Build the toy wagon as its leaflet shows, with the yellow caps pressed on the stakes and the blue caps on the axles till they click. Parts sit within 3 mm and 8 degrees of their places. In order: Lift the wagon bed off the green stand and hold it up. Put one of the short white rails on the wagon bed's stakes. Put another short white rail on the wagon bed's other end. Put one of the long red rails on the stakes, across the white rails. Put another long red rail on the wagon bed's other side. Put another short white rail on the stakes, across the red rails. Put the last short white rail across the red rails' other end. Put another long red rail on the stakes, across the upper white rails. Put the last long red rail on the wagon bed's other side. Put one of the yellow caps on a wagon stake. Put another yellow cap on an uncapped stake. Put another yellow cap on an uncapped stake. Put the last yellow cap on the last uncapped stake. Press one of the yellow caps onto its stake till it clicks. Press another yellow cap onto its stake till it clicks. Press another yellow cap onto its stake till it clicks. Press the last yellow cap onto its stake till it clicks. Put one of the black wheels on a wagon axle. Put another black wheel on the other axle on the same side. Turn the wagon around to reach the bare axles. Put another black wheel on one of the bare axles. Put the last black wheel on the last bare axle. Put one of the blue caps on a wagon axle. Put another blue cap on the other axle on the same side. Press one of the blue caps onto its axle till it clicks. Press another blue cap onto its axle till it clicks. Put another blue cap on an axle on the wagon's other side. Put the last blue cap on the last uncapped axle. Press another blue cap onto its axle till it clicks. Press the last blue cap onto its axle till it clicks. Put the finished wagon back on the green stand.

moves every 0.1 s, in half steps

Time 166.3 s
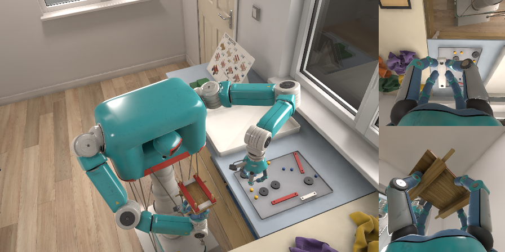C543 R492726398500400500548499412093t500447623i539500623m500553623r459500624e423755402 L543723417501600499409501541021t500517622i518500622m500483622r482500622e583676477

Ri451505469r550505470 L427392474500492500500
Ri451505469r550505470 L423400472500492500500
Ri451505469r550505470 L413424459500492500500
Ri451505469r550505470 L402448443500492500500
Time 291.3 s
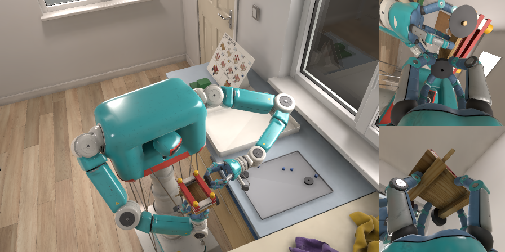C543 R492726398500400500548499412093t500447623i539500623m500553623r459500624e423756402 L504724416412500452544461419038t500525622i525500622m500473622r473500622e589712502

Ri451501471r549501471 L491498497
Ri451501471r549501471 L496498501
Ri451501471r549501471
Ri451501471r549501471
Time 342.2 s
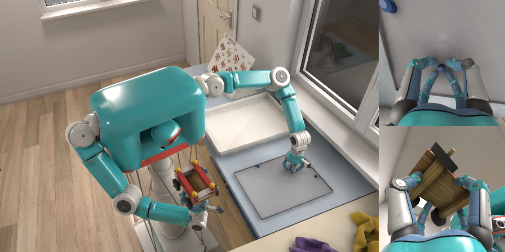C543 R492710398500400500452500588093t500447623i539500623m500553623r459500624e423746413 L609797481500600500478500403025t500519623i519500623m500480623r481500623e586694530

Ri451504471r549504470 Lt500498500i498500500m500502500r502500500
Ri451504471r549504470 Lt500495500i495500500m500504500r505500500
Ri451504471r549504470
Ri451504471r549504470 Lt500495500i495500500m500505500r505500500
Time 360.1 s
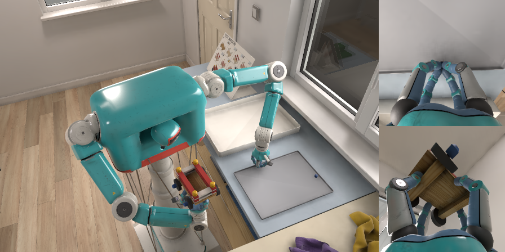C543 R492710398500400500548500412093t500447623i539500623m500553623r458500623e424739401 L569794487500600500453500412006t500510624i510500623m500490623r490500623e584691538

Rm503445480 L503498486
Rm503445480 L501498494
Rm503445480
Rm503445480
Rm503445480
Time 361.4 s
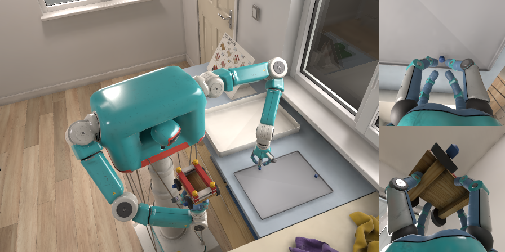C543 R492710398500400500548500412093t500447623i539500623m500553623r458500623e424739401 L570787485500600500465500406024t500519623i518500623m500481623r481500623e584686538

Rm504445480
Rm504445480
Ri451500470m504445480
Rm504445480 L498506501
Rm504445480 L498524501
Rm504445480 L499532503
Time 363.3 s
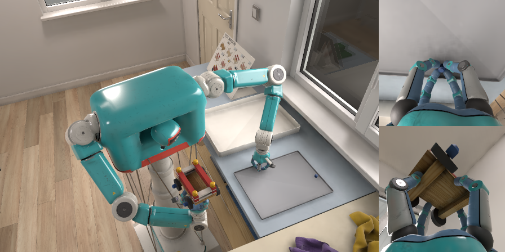C543 R492710398500400500548500412093t500447623i539500623m500553623r458500623e424739401 L570797485500600500465500406012t500513623i513500623m500487623r487500623e584695537

Rm504445480 Lt500494497i490500495m500510495r510500495
Rm504445480 Lt500490494i484500491m500516491r516500491
Rm504445480 Lt500487493i482500490m500518490r518500490
Rm504445480 L500482500i483500490
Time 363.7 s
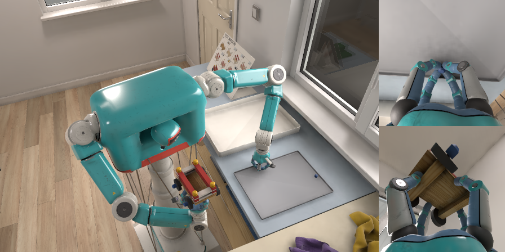C543 R492711398500400500548500412093t500447623i539500623m500553623r458500623e424739401 L570797485500600500465500406008t500511622i511500622m500489622r489500622e584695537

Rm504445480 L499454498r516500490
Rm504445480 L495426482496500505500t500489494m500516490
Rm504445480 L488406457490502514500
Rm504445480 L481406428484504523500
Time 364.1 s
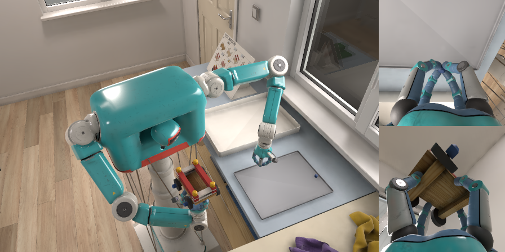C543 R492710398500400500548500412093t500447623i539500623m500553623r458500623e424739401 L568780479494600495464493407008t500511622i511500622m500489622r490500622e585684538

Ri451500469m504445480 L476422406478506529500
Rm504445480 L471434395474506534500
Rm504445480 L464436392473508535500
Rm504445480 L456432397473508535500
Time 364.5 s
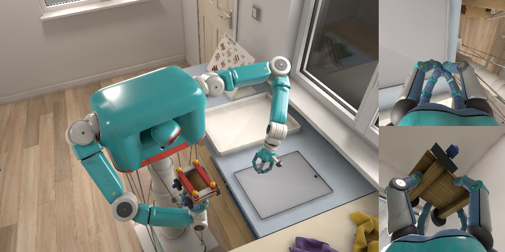C543 R492711398500400500548500412093t500447623i539500623m500553623r458500623e424739401 L561765455469592478464467413008t500511622i511500622m500489622r490500622e587683533

Rm504445480 L446430404472508538500
Rm505445480 L440426410472506538500
Rm505445481r549500475 L436424415472506538500
Rm505445481 L434420422471508539500
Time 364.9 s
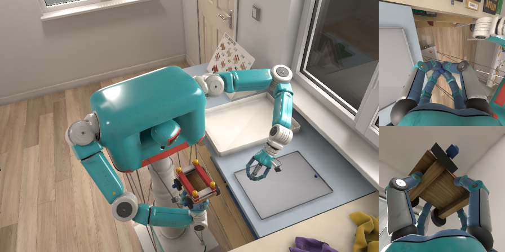C543 R492711398500400500548500412093t500447623i539500623m500553623r458500623e424739401 L545747434441571461474438426008t500511622i511500622m500489622r490500622e588693524

Rm505445480 L432418427469508540500e501540466
Rm505445480 L435412431467508541500e497548463
Rm505445480 L439408430467508544500
Rm505445480 L447408432466508547500
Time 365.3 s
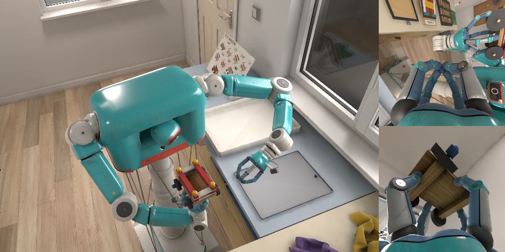C543 R492710398500400500547500412093t500447623i539500623m500553623r458500623e424739401 L533729420422542453491419443008t500511622i511500622m500490622r490500622e587701518

Rm505445480 L456404431463510549500
Rm505445480 L458410430463510546500
Rm505445480 L452422428469508540500
Rm505445480r548500475 L447446439478504529500
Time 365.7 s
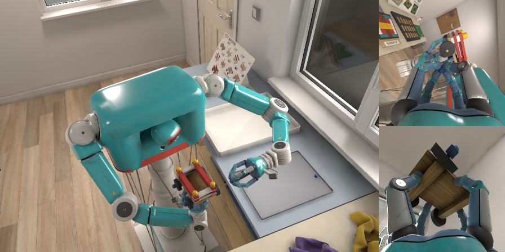C543 R492711398500400500548500412093t500447623i539500623m500553623r458500623e424739401 L523711404412504453516408464008t500511622i511500622m500490622r490500622e581718503

Rm505445480 L446472459
Rm505445480 L458490477
Rm505445480 L480496492
Rm505445480 L496498501500500500500
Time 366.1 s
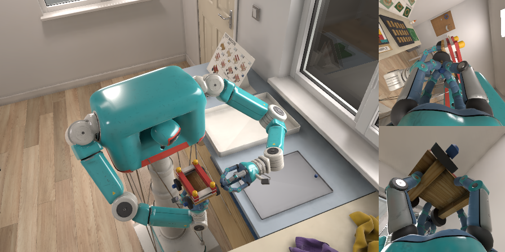C543 R492711398500400500548500412093t500447623i539500623m500553623r458500623e424739401 L516709400412500453519408466008t500511622i511500622m500490622r490500622e578721495

Rm505445480
Rm505445480
Rm505445480
Rm505445480 L498498501t500488493i484501491m500515491r516501491
Rm505445480 L497498499
Rm505445480 L493498497498500501500
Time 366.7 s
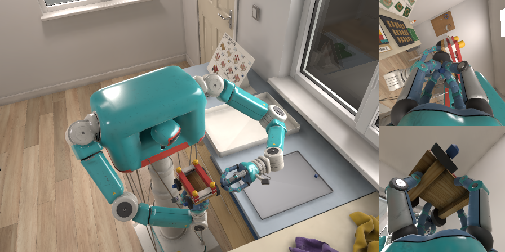C543 R492711398500400500548500412093t500447623i539500623m500553623r458500623e424739401 L516709400412500453519408466008t500511622i511500622m500489622r489500622e578721495

Rm505445480 L488498496i484501490r516501490
Rm505445480 L484498494i484501490r516501490
Rm505445480 L483498492i484501490r516501490
Rm505445480 L480498492i484501491r516501491
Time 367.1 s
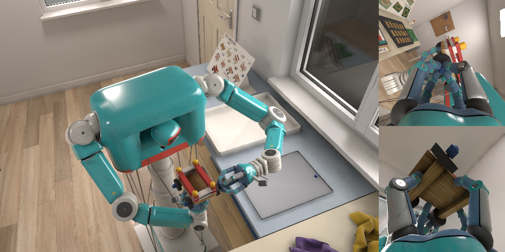C543 R492711398500400500548500412093t500447623i539500623m500553623r458500623e424739401 L513709398412499453519408466008t500511622i511500622m500489622r489500622e577722492

Rm505445480 Li484501491r516501491
Rm505445480 Li484501491r516501491
Rm505445480 Li484501491r516501491
Rm505445480r548500476 Li484501491r516501491
Rm505445480 L498496501t500491495i488501493m500512494r512501493
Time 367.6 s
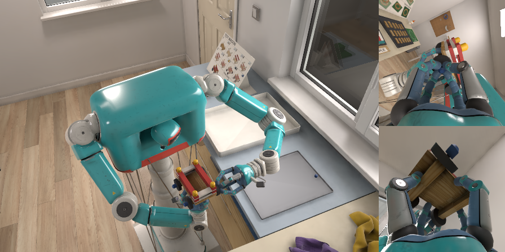C543 R492711398500400500548500412093t500447623i539500623m500553623r458500623e424739401 L512709397412499453519408466008t500511622i511500622m500489622r489500622e577722491

Rm505445480 L496496501t500497498i496500498m500504498r504500498
Rm505445480 L496498501t500501500i501500500m500499500r499500500
Ri451500470m505445480 L498498501t500502500i502500500m500498500r498500500
Rm505445480 L499498503t500503500i503500500m500497500r497500500
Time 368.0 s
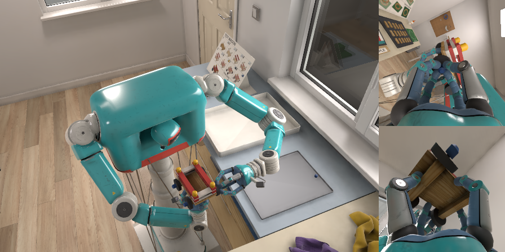C543 R492711398500400500547500412093t500447623i539500623m500553623r458500623e424739401 L512709397412499453519408466011t500512622i512500622m500488622r488500622e577722491

Ri451500469m505445480 Lt500504500i504500500m500496500r496500500
Ri450500469m505445480 L506498506t500506500i506500500m500494500r494500500
Rm505445480 L524498515t500505501i505500501m500495501r495500501
Ri451500469m505445480 L548500528502500499500m500496501r496500501
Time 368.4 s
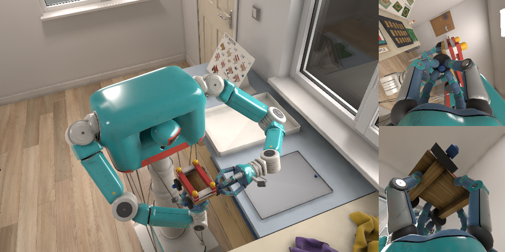C543 R492711398500400500548500412093t500447623i539500623m500553623r458500623e424739401 L514709398412499453519408466022t500518622i517500622m500483622r483500622e577722493

Rm505445480 L574512542506500491500i502500501
Rm505445480 L594528551511498483500
Rm506445480 L596548554517496472500
Rm506445480 L590564553525496462500
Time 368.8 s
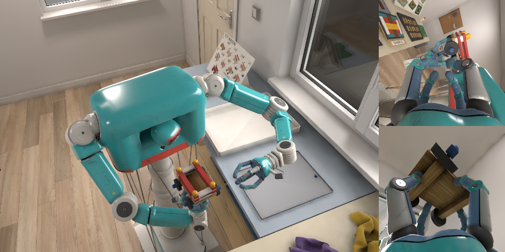C543 R492711398500400500548500412093t500447623i539500623m500553623r458500623e424739401 L533716408414514452508409459025t500519623i519500623m500481623r481500623e583716506

Rm506445480 L589570551528496460500
Rm506445480 L591570550527496461500
Rm506445480 L590568553525496462500
Rm506445480 L591564554523496463500
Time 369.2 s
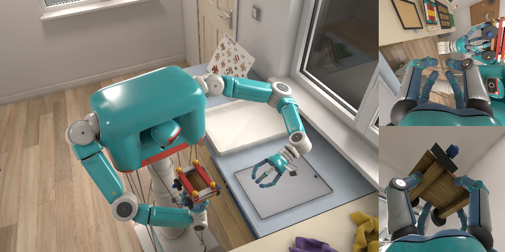C543 R492711398500400500548500412093t500447623i539500623m500553623r458500623e424739401 L553733419424547455484420442025t500519623i519500623m500481623r481500623e587704515

Rm506445480 L591562554524496465500
Rm506445480 L593560556523496466500
Rm506445480r547500476 L594558558521496467500
Rm506445480 L593558561522496468500
